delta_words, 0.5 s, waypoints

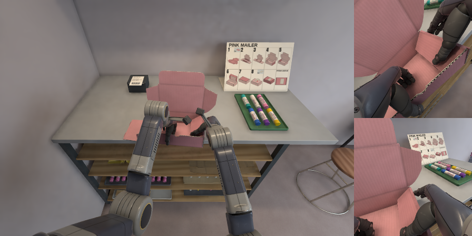R 107 524 521, -47 74 48, 67 -6 74, 95, tips 16 -7 123, 20 100 126, 5 106 125, -12 107 121, -28 104 102. L -30 556 489, -3 99 -13, -26 -13 -96, 59, tips 14 -4 124, 21 -78 124, 4 -78 124, -12 -76 122, -28 -78 109. Base. Head 0 42. Camera 1427, 0 67 74, 100 0 0

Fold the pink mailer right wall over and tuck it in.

R left 2 down 6 near 3 tipnear 5 cw 13 tipleft 2 close 5t497501500i501494501m499500500l500499500 L left 1 down 13 near 2 tipnear 2 tipleft 1 close 1t501496501i500497501m500498501r500500500l500500500 E500501
